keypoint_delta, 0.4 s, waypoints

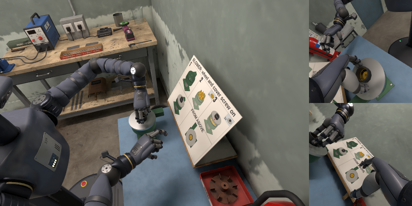R -56 603 369, 62 71 34, 42 -66 62, 85, tips 15 -3 125, 24 97 126, 6 97 126, -10 40 66, -22 40 59. L -145 643 571, 0 100 1, -1 -1 100, 64, tips 15 -7 125, 24 -86 125, 7 -86 125, -10 -41 66, -21 -40 59. Base. Camera 779, -8 70 71, 99 12 0

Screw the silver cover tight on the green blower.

R500500500498502497502496502t500500500i500499500m500500500l500500500 L500499501434501472564499520t500500500i500500500m500500500r500500500l501500500 B500500500
